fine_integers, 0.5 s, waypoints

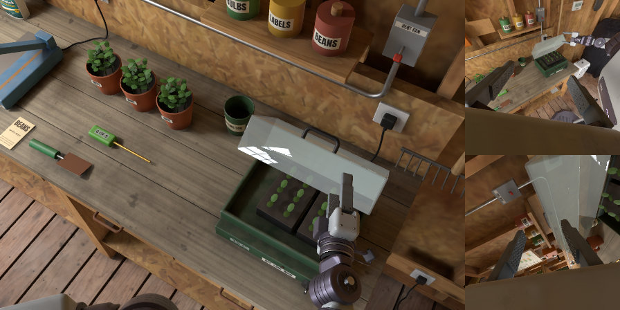R 308 -621 361, 90 -41 -14, -6 21 -98, 67. L 353 78 628, 20 -90 -38, -96 -11 -25, 104. Camera -82 -305 1237, 51 -11 -85, -24 -97 -1
30830,-62076,36067,-8973,16911,-13122,6705,35308,7769,62788,15307,-16134,12791,10400

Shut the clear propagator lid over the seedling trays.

40684,-62889,38643,-10712,19869,-6650,6705,35346,7722,62782,15298,-16135,12805,10400
